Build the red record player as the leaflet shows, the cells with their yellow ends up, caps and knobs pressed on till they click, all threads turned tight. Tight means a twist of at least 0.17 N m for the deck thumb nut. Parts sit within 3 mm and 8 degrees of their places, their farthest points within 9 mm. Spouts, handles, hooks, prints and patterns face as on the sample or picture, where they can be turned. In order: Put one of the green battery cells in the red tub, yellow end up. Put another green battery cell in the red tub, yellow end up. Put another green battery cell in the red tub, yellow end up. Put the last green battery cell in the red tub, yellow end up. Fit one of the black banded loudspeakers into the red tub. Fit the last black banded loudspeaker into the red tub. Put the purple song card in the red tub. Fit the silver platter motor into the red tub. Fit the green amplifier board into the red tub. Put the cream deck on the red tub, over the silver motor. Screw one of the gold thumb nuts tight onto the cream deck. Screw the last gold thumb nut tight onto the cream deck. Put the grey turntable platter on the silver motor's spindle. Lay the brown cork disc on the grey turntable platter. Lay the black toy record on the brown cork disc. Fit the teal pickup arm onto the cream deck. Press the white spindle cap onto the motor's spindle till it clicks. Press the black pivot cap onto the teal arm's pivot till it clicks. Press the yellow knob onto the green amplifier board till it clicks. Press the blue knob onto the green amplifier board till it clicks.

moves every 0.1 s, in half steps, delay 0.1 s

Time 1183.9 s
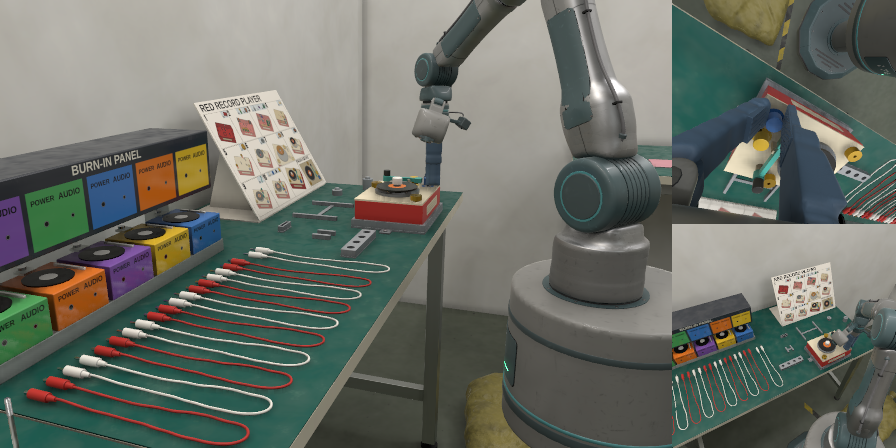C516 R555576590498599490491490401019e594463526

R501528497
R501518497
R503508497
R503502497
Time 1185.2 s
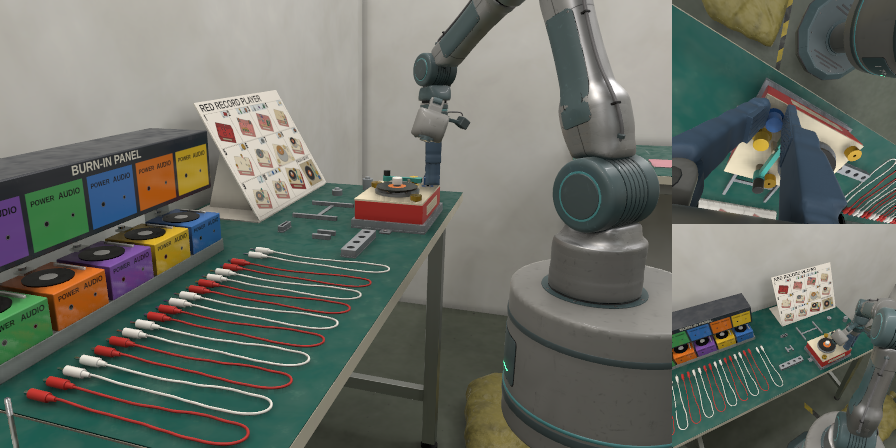C516 R555576590499599489491489401022e594463526

hold
hold
hold
hold
hold
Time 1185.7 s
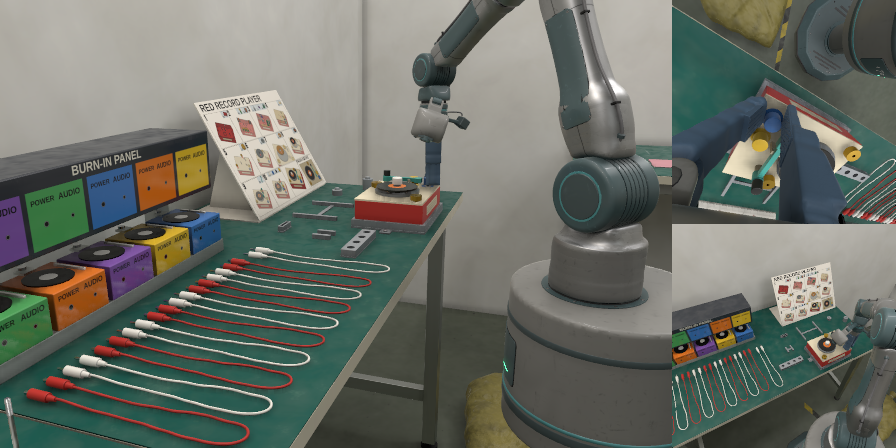C516 R555576590500599488490489401023e594463526

R501494497
R501486497
R501478497
R501476497
R501484497
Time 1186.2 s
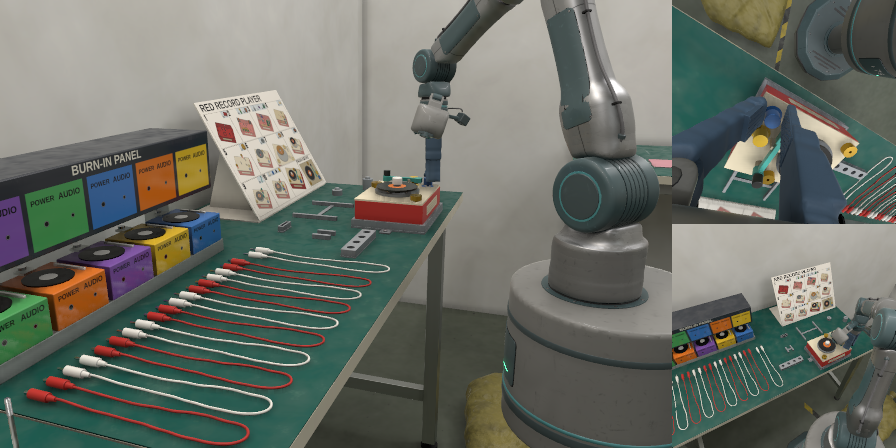C516 R555573590500599489490489401023e594463525

R501492497
hold
hold
R506486500501500502540
R513474501501500502540
